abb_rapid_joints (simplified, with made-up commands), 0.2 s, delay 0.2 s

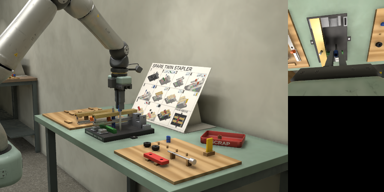R joints 12 32 29 97 -18 55 24, 566 85 120, 0 0 -100, -1 -100 0, 15. Torso joints 487. Base. Camera -118 -1070 373, 56 81 -16, 82 -57 0
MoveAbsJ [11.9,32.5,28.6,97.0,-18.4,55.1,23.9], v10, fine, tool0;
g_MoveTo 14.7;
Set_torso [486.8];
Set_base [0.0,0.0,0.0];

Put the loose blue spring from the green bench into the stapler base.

MoveAbsJ [11.7,33.1,28.3,97.5,-18.8,54.1,24.1], v20, fine, tool0;
g_MoveTo 0.0;
